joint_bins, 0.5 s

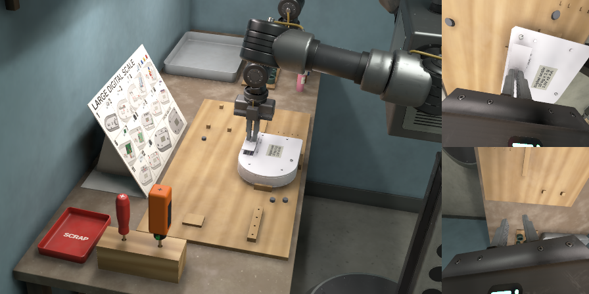R joints 120 35 -124 127 -71 8 -114, 443 -291 200, 4 -13 -99, 94 33 0, 30. L joints 97 -1 -113 93 -66 6 -88, 483 14 89, 0 0 -100, -100 2 0, 7. Torso joints 785. Base. Camera 311 1420 936, 16 -83 -53, -98 -21 5

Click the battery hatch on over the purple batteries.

128 128 128 128 128 128 128 70 126 127 127 127 129 127 128 0 128 128 128 128
